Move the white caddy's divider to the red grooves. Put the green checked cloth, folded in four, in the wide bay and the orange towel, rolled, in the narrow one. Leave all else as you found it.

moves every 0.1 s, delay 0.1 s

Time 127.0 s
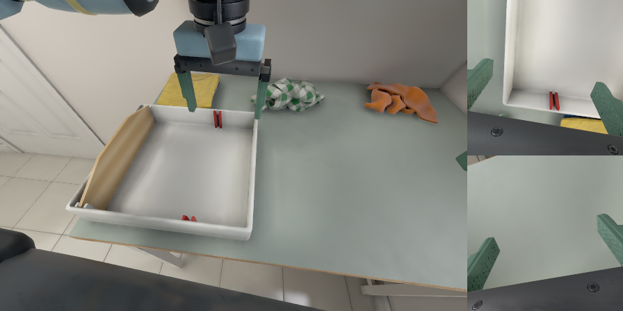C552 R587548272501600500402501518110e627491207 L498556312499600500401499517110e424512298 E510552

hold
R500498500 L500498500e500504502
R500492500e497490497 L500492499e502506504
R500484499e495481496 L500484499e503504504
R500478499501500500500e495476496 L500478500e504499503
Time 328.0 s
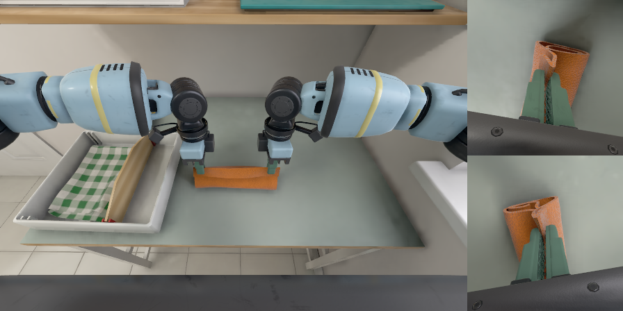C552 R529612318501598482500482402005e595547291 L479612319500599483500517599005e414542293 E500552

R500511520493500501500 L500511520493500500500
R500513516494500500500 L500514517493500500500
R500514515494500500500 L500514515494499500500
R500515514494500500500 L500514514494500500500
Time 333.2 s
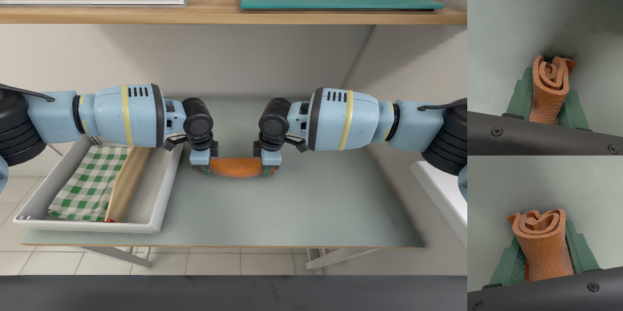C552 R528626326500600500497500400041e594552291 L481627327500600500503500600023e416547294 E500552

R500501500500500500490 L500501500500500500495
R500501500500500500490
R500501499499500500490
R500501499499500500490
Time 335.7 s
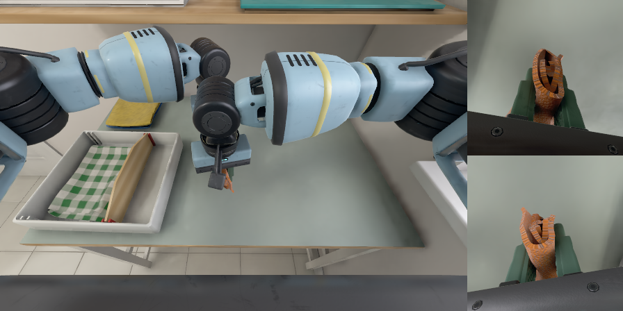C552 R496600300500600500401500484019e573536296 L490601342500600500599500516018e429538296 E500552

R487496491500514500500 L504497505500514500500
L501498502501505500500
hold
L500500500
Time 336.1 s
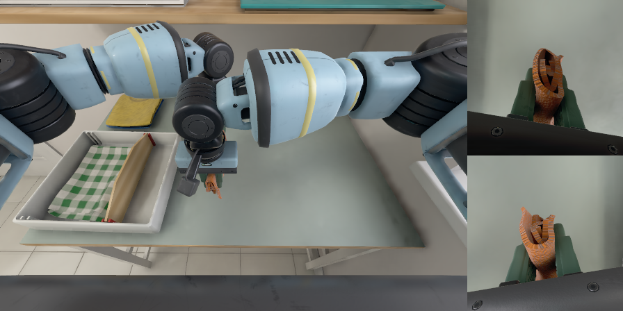C552 R491599297500600500400500501019e567534296 L491599344500600500600500499018e431538296 E500552

R500500500500501500500
B499503500
B499508500
B499513500
B500519500
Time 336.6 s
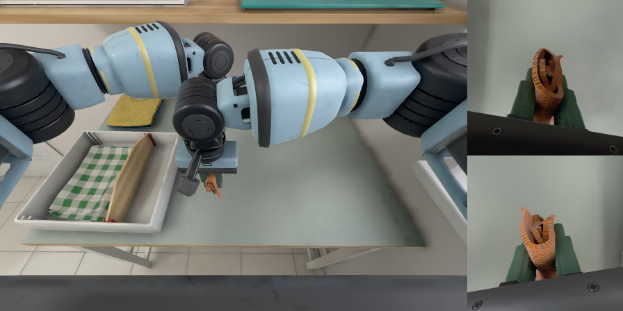C552 R491599297500600500400500501019e566534296 L491599344500600500600500499018e430537296 E500552

B499524500
B499527500
B499530500
R500500500 B499533500
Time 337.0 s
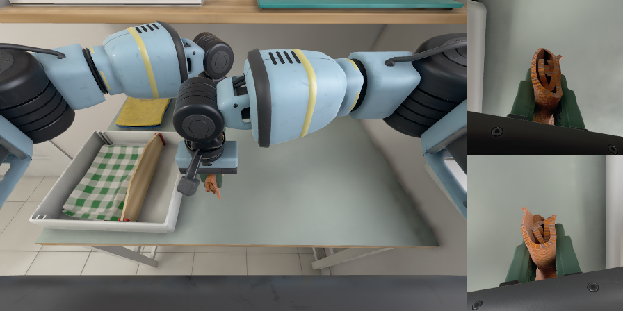C552 R491599297500600500400500501019e566534296 L491599344500600500600500499018e429537296 E500552

B498535500
B498536500
B498535500
B499534500
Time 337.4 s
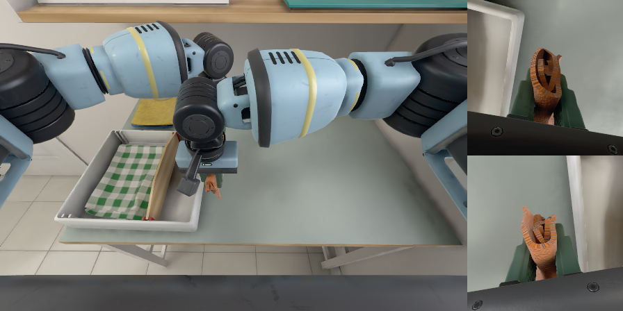C552 R491599297500600500400500501019e568534296 L491599344500600500600500499018e431537296 E500552

B499533500
B499530500
B499526500
B499522500
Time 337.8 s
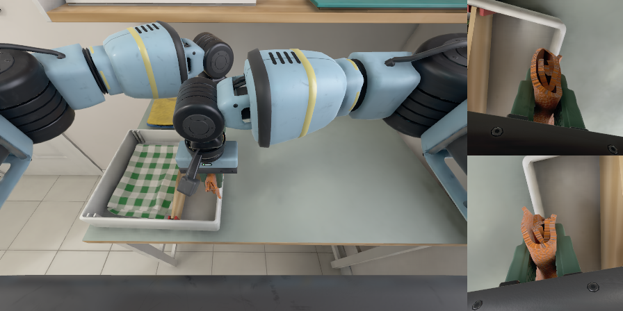C552 R491599297500600500400500501019e568534296 L491600344500600500600500499018e432537296 E500552

B499518500
B499513500
B499507500
hold
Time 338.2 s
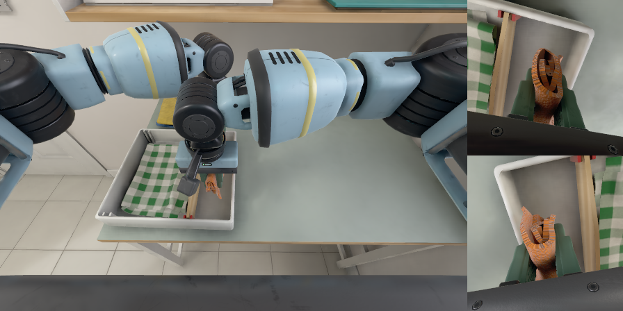C552 R491599297500600500400500501019e568534296 L492600344500600500600500499018e432537296 E500552

hold
hold
hold
hold
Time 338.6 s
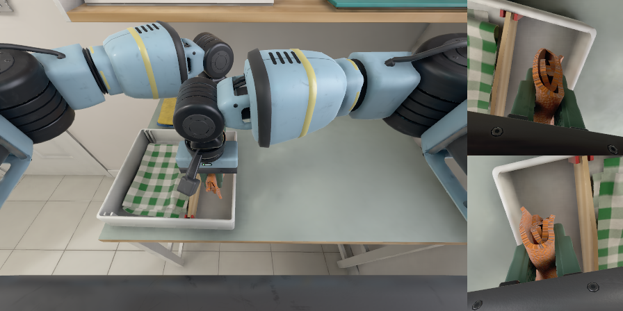C552 R491599297500600500400500501019e567534296 L491599344500600500600500499018e431537296 E500552

R497517501500500506500 L497517500500500506500
R495533502500500511500 L495533501500500511500
R496535502500500510500 L497536501500501510500
R497529501501500507500 L498528501500500506500
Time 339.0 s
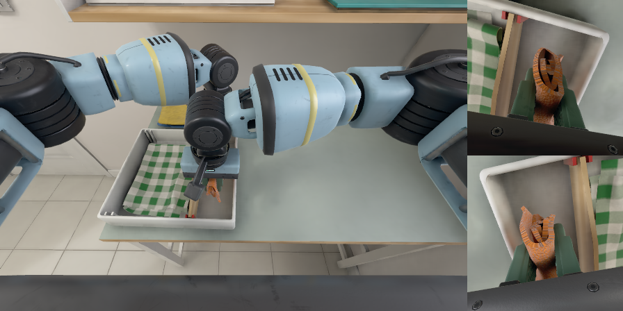C552 R490608298490600500400490501019e572543296 L490609344490599500599510499018e437542297 E500552

R497525499 L498524500
R499523500e498510500 L499523499e504509500
R501520501 L500520500
R503518500500500499500 L503518500
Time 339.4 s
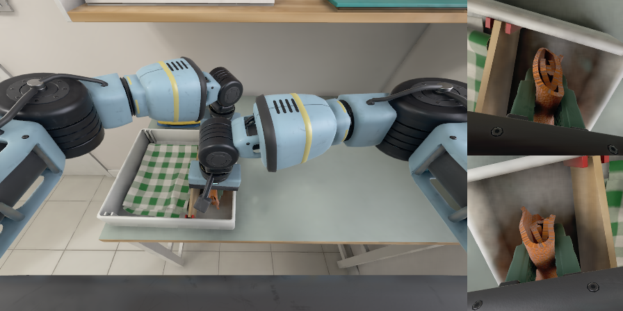C552 R489618298486599500401486501019e572548296 L489618344486599500599514499018e439546297 E500552

R507513499500500498500 L507513500500501498500
R509508500500500497500 L509508500500500497500
R507504500 L506505500500500498500
R502502500
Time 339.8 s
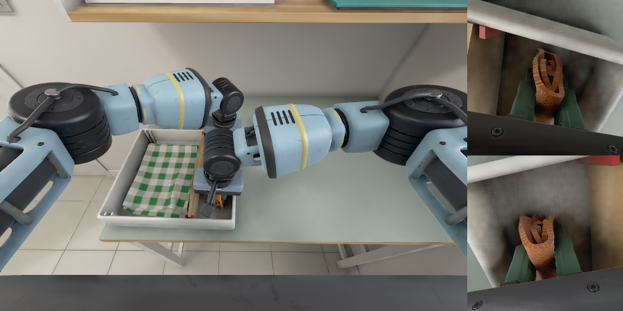C552 R491623298489599500401489501019e572550296 L492624344489599500599511499018e441550297 E500552

hold
hold
R500500500500500500511 L500500500500500499511
R500499501500500500524 L500500500500500499525
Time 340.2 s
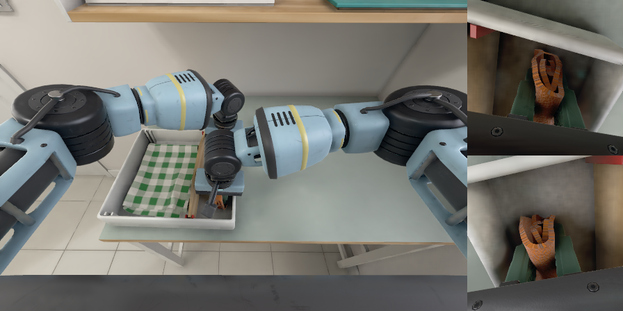C552 R492624298490599500401490501019e572550296 L492624344489599500599511499018e441550297 E500552

R499499501
R499499500499500500520 L499499500500500500524
R499499500 L499498500
R500497500 L500496500
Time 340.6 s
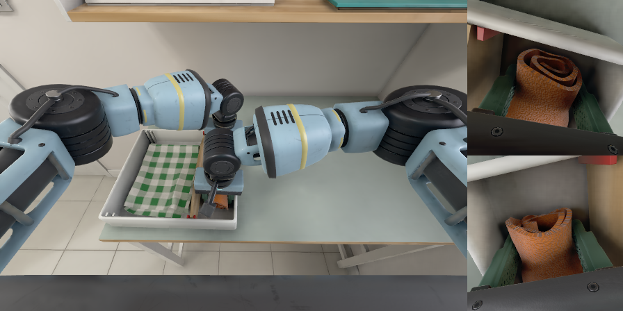C552 R492623298490599500401490501056e572550296 L492624344490599500599510499056e440550297 E500552

R501486500 L500486500
R501474500500500499500 L501475500500500499500
R501469500 L502469500
R502469499500500499500e502479500 L502469499500500499500
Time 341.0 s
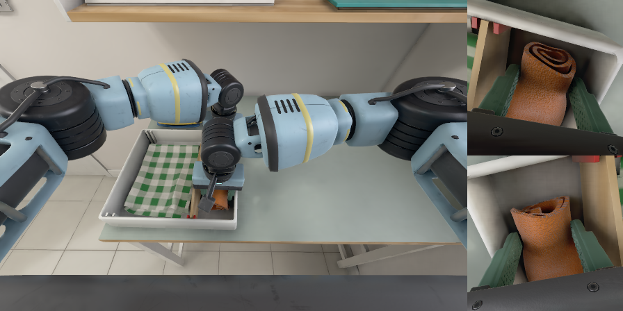C552 R492616298490600500400490501056e573547296 L492617344491600500600509499056e439547297 E500552

R505465498500501498500e504476499 L504465498500500498500e498480501
R508460497e506475498 L507461496e500477499
R510456495500500498500 L511455495500500498500e502475498
R512456494500500497500 L512456494499500498500
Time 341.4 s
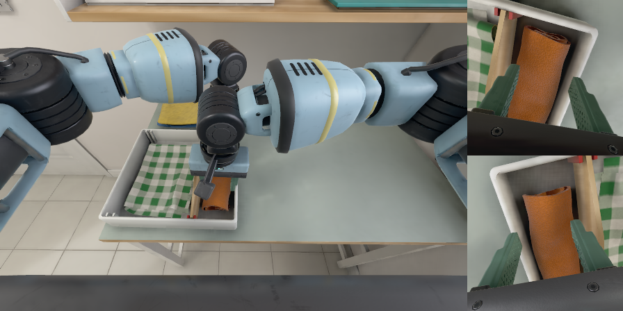C552 R495599297493600500400493502056e575537296 L495600343493600501600507499056e438538297 E500552

R508472495 L508472496499500498500
R502491498
L500501500500500500500
hold
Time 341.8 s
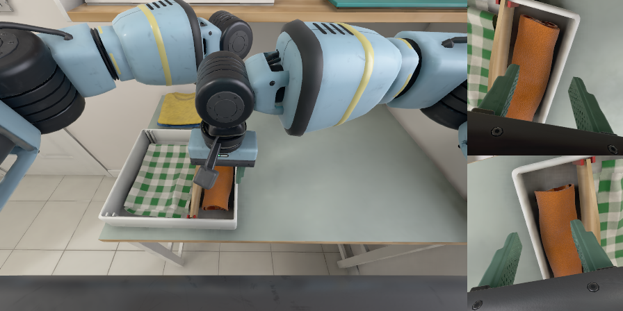C552 R497589295495600500400495502056e577530295 L498590342495600500600505499056e438533296 E500552

hold
hold
hold
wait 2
L501500500
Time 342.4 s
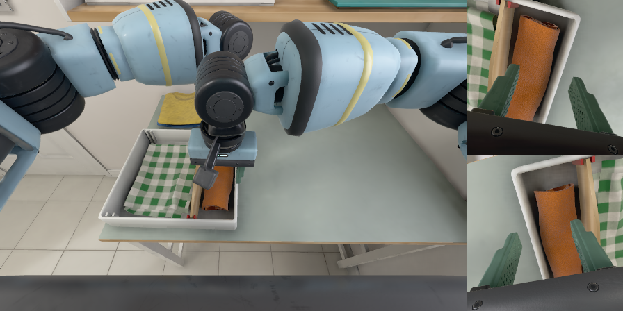C552 R497590295495600500400495502056e577530294 L498590341495600500600505499056e438533296 E500552

hold
hold
hold
hold
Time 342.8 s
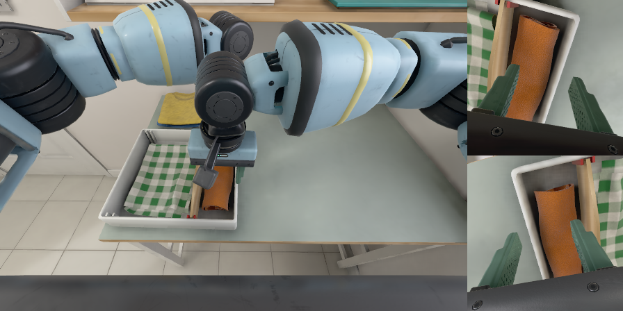C552 R497590295495600500400495502056e577530295 L498590341495600500600505499056e439533296 E500552

hold
hold
hold
hold
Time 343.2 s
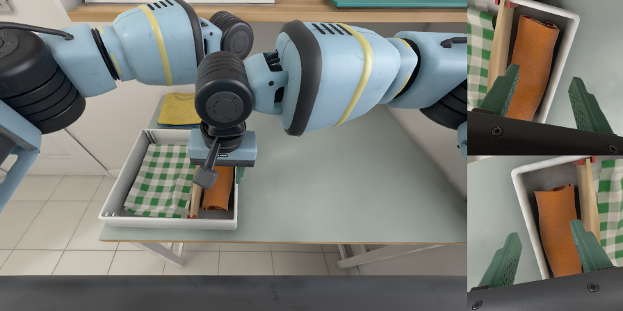C552 R497590295495600500400495502056e577530295 L498590341495600500600505499056e439533296 E500552

hold
hold
hold
hold
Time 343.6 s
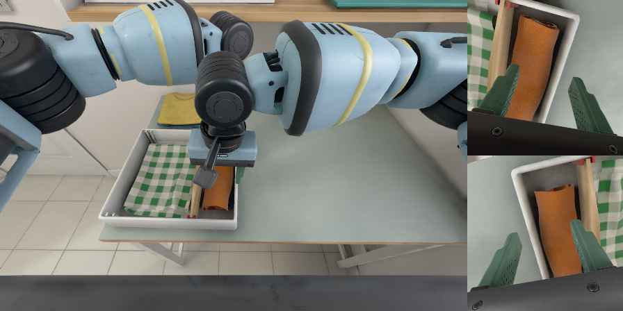C552 R497590295495600500400495502056e577530295 L498590341495600500600505499056e439533296 E500552

done
